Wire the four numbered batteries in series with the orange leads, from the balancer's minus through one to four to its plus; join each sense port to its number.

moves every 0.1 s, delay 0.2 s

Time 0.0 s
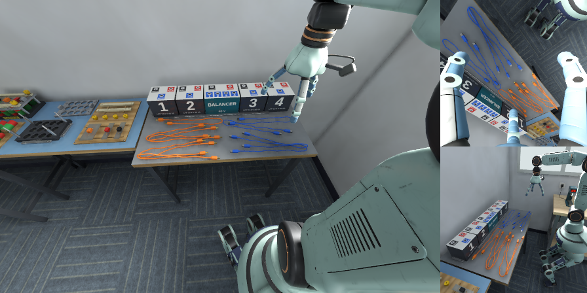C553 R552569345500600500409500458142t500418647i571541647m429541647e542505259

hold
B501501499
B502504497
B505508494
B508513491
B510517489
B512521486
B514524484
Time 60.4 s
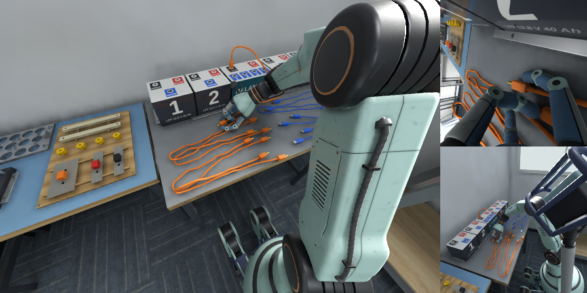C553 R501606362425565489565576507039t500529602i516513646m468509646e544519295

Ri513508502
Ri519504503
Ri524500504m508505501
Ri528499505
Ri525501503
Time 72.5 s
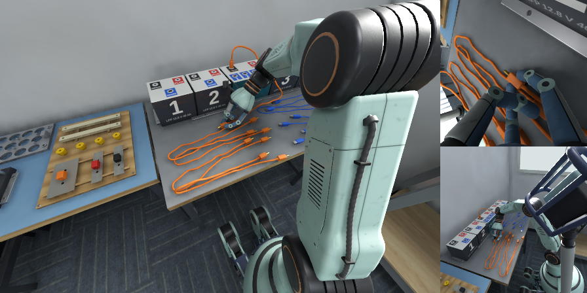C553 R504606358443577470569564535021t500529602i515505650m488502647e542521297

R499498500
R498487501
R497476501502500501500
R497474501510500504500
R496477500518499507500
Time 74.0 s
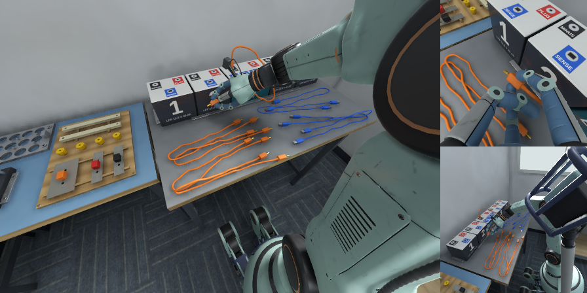C553 R495582362422559522548532582021t500529602i514505649m488502648e543508270

R485487506524493504500
R485488506524492503500
R483487507524491502500
R483488507524491501500
R481489508524490500500
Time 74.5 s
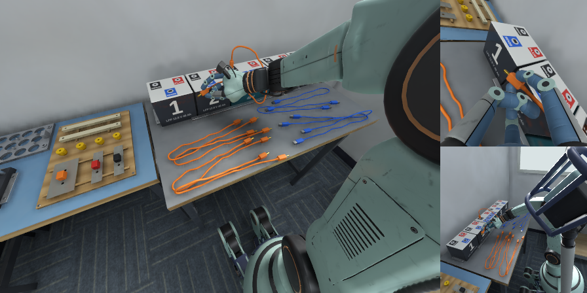C553 R486574365415540534535495594021t500528602i514505649m487502648e543507267

R481489508523490499500
R480488509523489498500
R479489509522488497500
R479490509521487495500
R478491510521487494500
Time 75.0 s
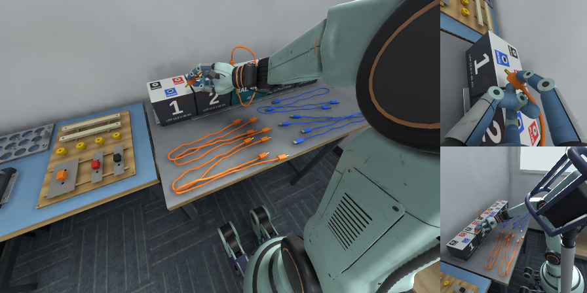C553 R476567370409526531517454587021t500529602i513505649m487501648e542509273

R478491510520487492500
R477491510519487491500
R477492511518487489500
R476494511517487488500
R475494511516487487500
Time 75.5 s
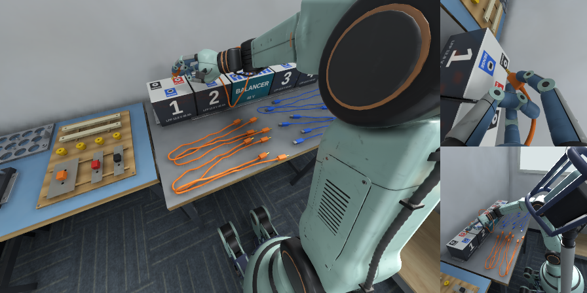C553 R463562374406530518488424564021t500529602i513505649m487501648e539513282

R475495511516488485500
R475497510515489483500
R474498510514489483500
R473502511513490483500
R473507511511493485500
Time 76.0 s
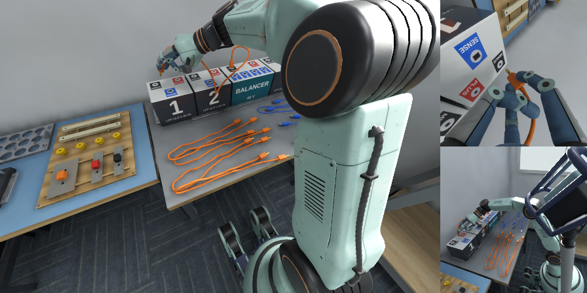C553 R450561380415552508453418533021t500529602i513506649m487501648e534518292

R477513509507496491500
R483516506
R492511503
hold
hold
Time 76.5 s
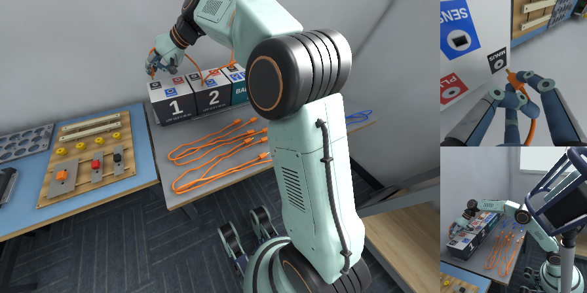C553 R438567384424565509437424517021t500529602i513506649m487501648e525527301

hold
R500502499504500497500
R499505498507500494500
R499506497508500493500
R499507497508500493500
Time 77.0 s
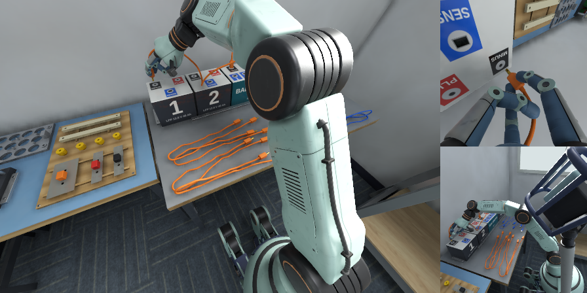C553 R438568384426566511435425514021t500529602i513506649m487501648e525527300

R500506498
R500506499502500498500
R500506500
R500505500
hold
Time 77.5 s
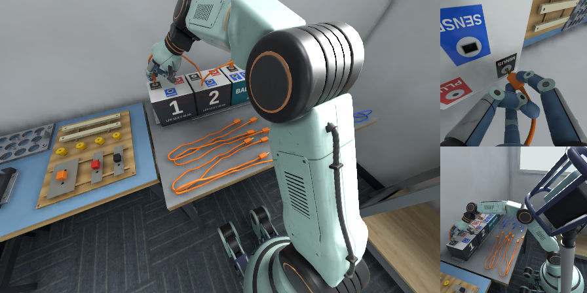C553 R438571383431571518430429508021t500529602i513506649m487501648e525524297

hold
R500501500
hold
hold
R500505500
R500509500
